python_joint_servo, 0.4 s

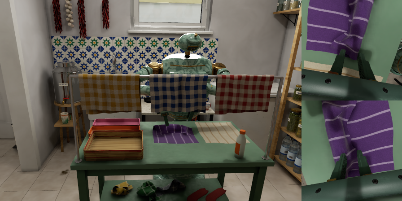R joints 77 52 -75 113 114 -96 -2, 447 -182 74, 0 26 -96, 100 0 -1, 25. L joints 77 14 -73 103 109 -111 30, 422 -38 97, 0 -25 -97, -100 0 0, 30. Torso joints 301. Base. Camera 1637 -348 596, -95 5 -30, 5 100 2
right.servo_j([1.338, 0.906, -1.307, 1.980, 1.985, -1.675, -0.032])
right.gripper.move(0.025)
left.servo_j([1.345, 0.241, -1.281, 1.805, 1.901, -1.932, 0.529])
left.gripper.move(0.030)
torso.move(0.301)
base.move(0.000, 0.000, 0.000)

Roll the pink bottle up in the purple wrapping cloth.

right.servo_j([1.282, 0.967, -1.249, 1.987, 2.011, -1.583, -0.145])
left.servo_j([1.286, 0.142, -1.281, 1.773, 1.788, -1.863, 0.537])
left.gripper.move(0.029)
torso.move(0.300)
